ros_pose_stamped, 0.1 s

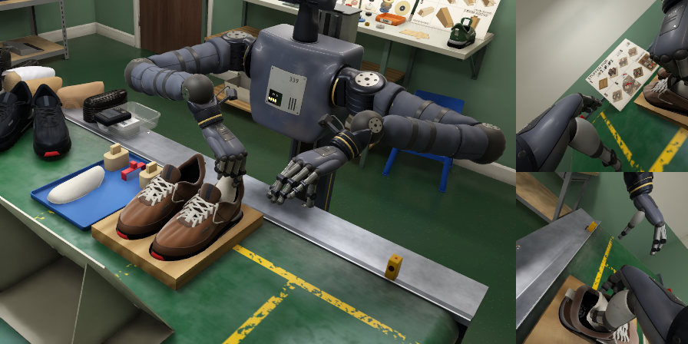R 479 100 942, 5 1 -100, 3 100 1, 19, tips 15 21 125, 15 64 126, 7 45 62, -10 42 56, -22 42 51. L 520 303 1002, 44 -7 -90, -85 31 -43, 96, tips 15 12 123, 21 -106 124, 4 -106 125, -13 -107 122, -28 -104 102. Base. Camera 1322 759 1608, -71 -49 -51, -61 79 9
right_pose: {position: {x: 0.4794, y: 0.0998, z: 0.9416}, orientation: {x: 0.017, y: 1.000, z: 0.003, w: 0.023}}
right_gripper: {position: 0.0193}
right_thumb: {thumb_x: 0.0150, thumb_y: 0.0205, thumb_z: 0.1247}
right_index: {index_x: 0.0155, index_y: 0.0644, index_z: 0.1257}
right_middle: {middle_x: 0.0068, middle_y: 0.0452, middle_z: 0.0624}
right_ring: {ring_x: -0.0104, ring_y: 0.0421, ring_z: 0.0559}
right_little: {little_x: -0.0219, little_y: 0.0416, little_z: 0.0509}
left_pose: {position: {x: 0.5195, y: 0.3025, z: 1.0017}, orientation: {x: -0.566, y: 0.792, z: -0.159, w: 0.162}}
left_gripper: {position: 0.0960}
left_thumb: {thumb_x: 0.0155, thumb_y: 0.0122, thumb_z: 0.1230}
left_index: {index_x: 0.0214, index_y: -0.1057, index_z: 0.1240}
left_middle: {middle_x: 0.0044, middle_y: -0.1059, middle_z: 0.1254}
left_ring: {ring_x: -0.0125, ring_y: -0.1071, ring_z: 0.1219}
left_little: {little_x: -0.0278, little_y: -0.1041, little_z: 0.1024}
base: {forward: 0.0000, left: 0.0000, turn_left: 0.000}

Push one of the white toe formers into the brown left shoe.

right_pose: {position: {x: 0.4885, y: 0.1000, z: 0.9266}, orientation: {x: 0.022, y: 0.997, z: 0.004, w: 0.080}}
right_gripper: {position: 0.0042}
right_thumb: {thumb_x: 0.0161, thumb_y: 0.0366, thumb_z: 0.1216}
right_index: {index_x: 0.0176, index_y: 0.0494, index_z: 0.1213}
right_middle: {middle_x: 0.0068, middle_y: 0.0453, middle_z: 0.0624}
right_ring: {ring_x: -0.0102, ring_y: 0.0419, ring_z: 0.0560}
right_little: {little_x: -0.0214, little_y: 0.0411, little_z: 0.0514}
left_pose: {position: {x: 0.5194, y: 0.3024, z: 1.0018}, orientation: {x: -0.566, y: 0.792, z: -0.159, w: 0.162}}
left_thumb: {thumb_x: 0.0156, thumb_y: 0.0116, thumb_z: 0.1234}
left_index: {index_x: 0.0214, index_y: -0.1060, index_z: 0.1240}
left_middle: {middle_x: 0.0044, middle_y: -0.1060, middle_z: 0.1253}
left_ring: {ring_x: -0.0125, ring_y: -0.1073, ring_z: 0.1218}
left_little: {little_x: -0.0277, little_y: -0.1045, little_z: 0.1022}
base: {forward: -0.0001, left: 0.0000, turn_left: 0.000}
